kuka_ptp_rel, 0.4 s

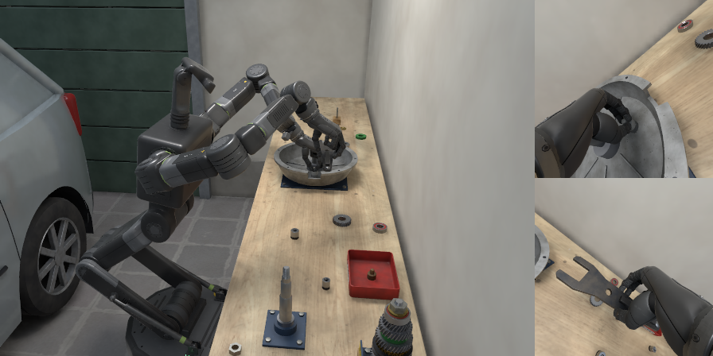R joints 124 22 -82 82 -98 87 -128, 567 -41 254, 0 0 -100, 98 18 0, 31, tips 14 24 124, 23 71 125, 5 70 125, -10 43 56, -22 42 51. L joints -35 126 45 128 62 -60 86, 490 235 68, 10 1 -99, -99 -9 -10, 1, tips 15 -39 123, 23 -52 123, 5 -58 124, -10 -41 57, -22 -41 51. Torso joints 184. Base. Camera 712 -1414 845, -22 87 -44, 97 24 -1

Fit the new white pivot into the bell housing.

R: PTP_REL {A1 0.01, A2 -0.09, A3 -0.02, A4 -0.09, A5 -0.01, A6 0.01, A7 -0.01}
R: GRIP(16.6)
L: PTP_REL {A1 0.17, A2 -0.62, A3 -0.37, A4 -0.30, A5 0.00, A6 0.37, A7 -0.83}
L: GRIP(0.0)
L: SET_ring({ring_x -0.9, ring_y -0.7, ring_z -0.8})
